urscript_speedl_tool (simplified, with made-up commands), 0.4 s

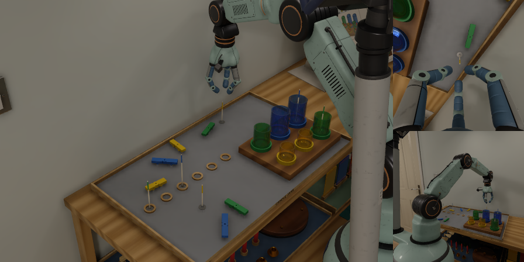R 81 803 1361, 1 100 0, -71 1 70, 28, tips 0 -22 146, 19 11 147, -19 11 147. Base. Camera 948, 0 58 81, 100 1 0

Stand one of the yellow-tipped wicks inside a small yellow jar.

speedl(in_tool([0.007, 0.007, 0.055, 0.00, 0.00, 0.00]), a=5)
rq_move(204)
set_thumb([0.000, 0.000, 0.000])
set_index([0.000, 0.000, 0.000])
set_middle([0.000, 0.000, 0.000])
set_base([0.000, 0.000, 0.000])
